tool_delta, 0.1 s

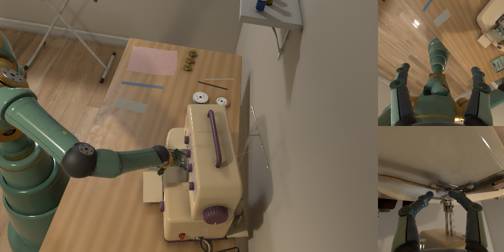R 69 940 613, 48 78 41, -67 2 74, 20, tips 0 -16 97, 0 15 97. L -252 503 908, 0 100 0, 61 0 -79, 83, tips 0 50 96, 0 -49 97. Camera 1069, 7 77 64, 100 -10 0

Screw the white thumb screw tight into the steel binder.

R499500499500500500501t500500500i500500500 L500500500500500500500
